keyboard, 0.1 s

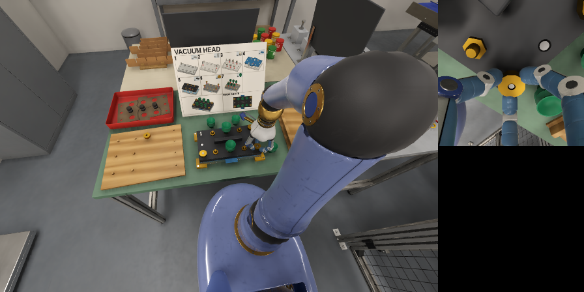R 157 573 368, 0 100 0, 94 0 35, 23, tips 0 -18 146, 18 9 146, -18 9 146. Base. Head -9 57. Camera 636, 0 84 54, 100 0 0

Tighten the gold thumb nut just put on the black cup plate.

> e13 x15
